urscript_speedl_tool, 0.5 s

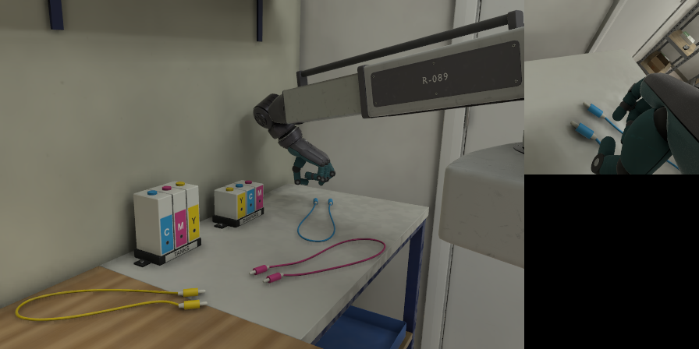R 136 326 1165, 1 100 7, 99 0 -10, 9, tips 17 28 104, 17 67 105, 6 37 87, -8 31 78, -18 32 71. Base. Camera 378, 0 24 97, 100 0 0

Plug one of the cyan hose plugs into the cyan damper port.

speedl(in_tool([0.016, 0.017, 0.098, 0.00, 0.00, 0.00]), a=5)
rq_move(231)
set_thumb([0.000, 0.000, 0.000])
set_index([0.000, 0.000, 0.000])
set_middle([0.000, 0.000, 0.000])
set_ring([0.000, 0.000, 0.000])
set_little([0.000, 0.000, 0.000])
set_base([0.000, 0.000, 0.000])
